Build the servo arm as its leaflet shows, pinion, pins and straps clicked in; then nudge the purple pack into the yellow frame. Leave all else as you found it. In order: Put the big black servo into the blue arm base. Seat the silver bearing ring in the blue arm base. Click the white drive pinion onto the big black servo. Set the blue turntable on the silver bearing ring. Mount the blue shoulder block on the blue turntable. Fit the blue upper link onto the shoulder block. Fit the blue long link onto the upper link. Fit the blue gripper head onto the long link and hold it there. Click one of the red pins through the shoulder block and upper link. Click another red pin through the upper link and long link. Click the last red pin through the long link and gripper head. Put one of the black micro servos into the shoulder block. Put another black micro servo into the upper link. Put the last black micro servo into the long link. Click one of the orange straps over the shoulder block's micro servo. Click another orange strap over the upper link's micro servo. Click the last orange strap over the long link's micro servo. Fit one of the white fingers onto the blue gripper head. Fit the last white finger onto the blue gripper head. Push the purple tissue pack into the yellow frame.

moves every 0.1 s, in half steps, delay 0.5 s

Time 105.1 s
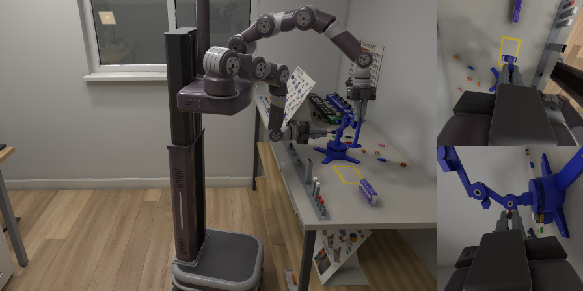C525 R624649609600500502500600502013e560581605 L639618566501598479400501498009e587526608

hold
hold
R500498498
hold
R498498498
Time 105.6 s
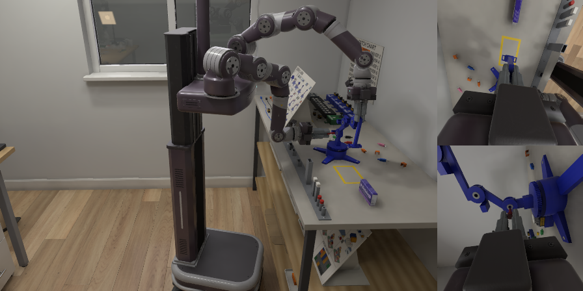C525 R625650609600500502499600502013e561581604 L639618566501598479400501498009e587526608

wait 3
R502498500
R508498499
R510498500
R508498500498500500500
R508498499
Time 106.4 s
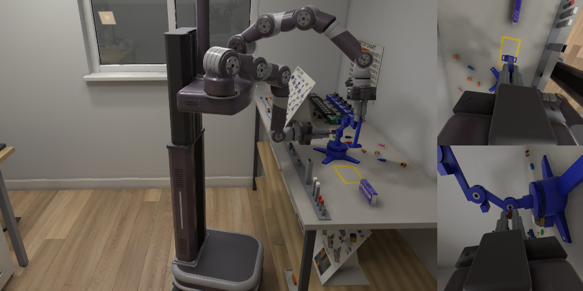C525 R625650609600500502500600502013e561581604 L639618566501598479400501498009e587526608

R508498500
R508498500
R510498500
R510498500
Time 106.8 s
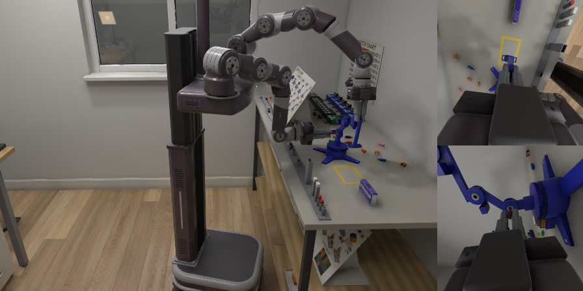C525 R628649609600500502500600502013e562582603 L639618566501598479400501498009e587526608

R512498500
R512498500
R510498500
R512498500
